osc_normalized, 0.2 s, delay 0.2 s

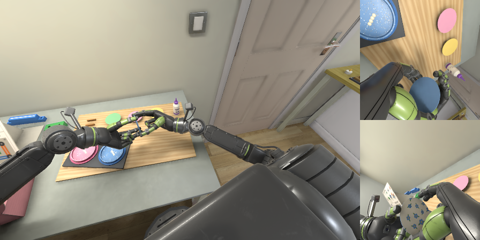R 450 -66 168, 4 100 4, 100 -4 -9, 87, tips 15 -4 125, 24 98 126, 6 98 125, -10 40 66, -22 39 60. L 448 -56 171, 0 -100 -1, -16 -1 99, 73, tips 16 -4 125, 24 -92 126, 6 -90 126, -10 -40 64, -21 -39 58. Base. Camera 89 -39 590, 55 -32 -77, -50 -87 0

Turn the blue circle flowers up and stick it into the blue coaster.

[0.000, 0.000, 0.000, 0.000, 0.000, 0.000, -0.63, 0.000, 0.012, 0.000, 0.000, -0.012, 0.000, 0.000, -0.016, 0.000, 0.000, 0.000, 0.000, 0.000, 0.000, 0.000, 0.000, 0.000, 0.000, 0.000, 0.000, 0.000, -0.47, 0.000, 0.000, 0.000, 0.000, 0.000, 0.000, 0.000, 0.000, 0.000, 0.000, 0.000, 0.000, 0.000, 0.000, 0.000, 0.000, 0.000, 0.000]
